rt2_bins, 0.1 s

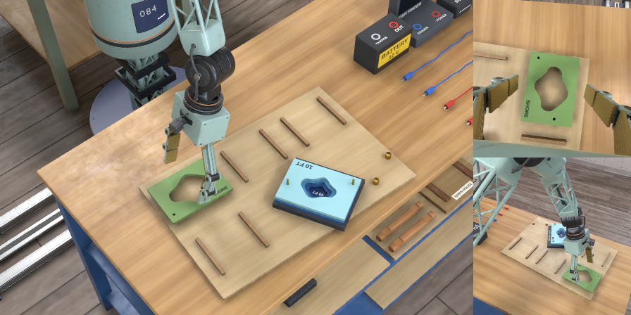R 755 -311 80, -2 -30 -95, -100 7 0, 146. Camera 1712 -822 1500, -51 36 -78, 62 78 -5

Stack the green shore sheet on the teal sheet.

0 128 128 128 128 128 128 44
